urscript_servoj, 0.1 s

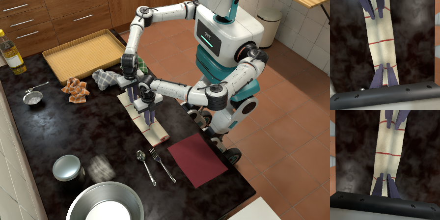R joints 95 11 -103 68 -81 80 -39, 540 -45 812, 0 1 -100, 100 9 0, 13. L joints 95 25 -102 81 96 -81 -30, 525 127 812, 0 0 -100, -100 -9 0, 14. Torso joints 274. Base. Camera 834 911 1897, -29 -57 -77, -89 45 0
servoj([1.6501, 0.1894, -1.8062, 1.1818, -1.4068, 1.3926, -0.6892]) # right
rq_move(228) # right
servoj([1.6500, 0.4443, -1.7838, 1.4162, 1.6671, -1.4069, -0.5272]) # left
rq_move(228) # left
set_torso([0.274])
set_base([0.000, 0.000, 0.0000])

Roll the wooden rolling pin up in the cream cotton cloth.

servoj([1.6429, 0.1845, -1.8088, 1.1676, -1.4097, 1.3896, -0.6992]) # right
servoj([1.6431, 0.4411, -1.7860, 1.4063, 1.6633, -1.4026, -0.5343]) # left
